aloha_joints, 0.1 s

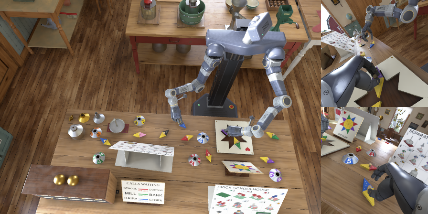R joints 59 20 -6 90 52 -93 -43, 430 -409 64, 15 34 -93, 98 9 19, 33, tips 15 23 124, 23 71 125, 7 70 125, -10 41 66, -22 39 60. L joints 13 65 -78 52 112 -71 -66, 499 -46 69, -21 -15 -96, 9 98 -18, 6, tips 16 -34 124, 24 -53 125, 6 -58 125, -10 -43 56, -22 -42 51. Torso joints 579. Base. Camera 1218 -501 1664, -49 -4 -87, -7 100 -1
[0.233, 1.143, -1.362, 0.906, 1.946, -1.243, -1.159, 0.06, 0.016, -0.034, 0.124, 0.024, -0.053, 0.125, 0.006, -0.058, 0.125, -0.010, -0.043, 0.056, -0.022, -0.042, 0.051, 1.034, 0.350, -0.105, 1.570, 0.900, -1.627, -0.750, 0.34, 0.015, 0.023, 0.124, 0.023, 0.071, 0.125, 0.007, 0.070, 0.125, -0.010, 0.041, 0.066, -0.022, 0.039, 0.060, 0.579, 0.000, 0.000, 0.000]

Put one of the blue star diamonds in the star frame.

[0.233, 1.143, -1.362, 0.906, 1.947, -1.243, -1.158, 0.00, 0.015, -0.042, 0.122, 0.023, -0.051, 0.124, 0.006, -0.052, 0.122, -0.010, -0.042, 0.056, -0.021, -0.042, 0.051, 1.030, 0.346, -0.106, 1.577, 0.899, -1.624, -0.746, 0.33, 0.015, 0.023, 0.124, 0.023, 0.071, 0.125, 0.007, 0.071, 0.125, -0.010, 0.040, 0.066, -0.021, 0.039, 0.059, 0.579, 0.000, 0.000, 0.000]
